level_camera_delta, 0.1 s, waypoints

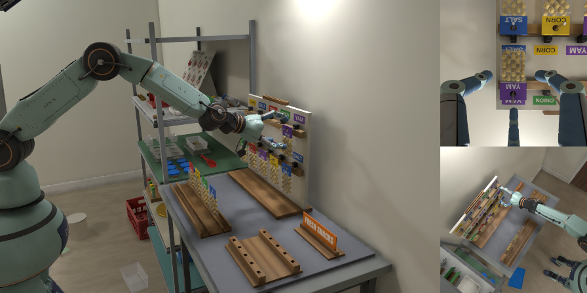R 186 328 1084, 87 37 34, -14 -46 88, 89, tips 0 -49 147, 43 25 147, -51 30 147. Base. Camera 636, -1 31 95, 100 4 0

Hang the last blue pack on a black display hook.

R461503491500500501501t500500500i500500500m500500500 B500500500
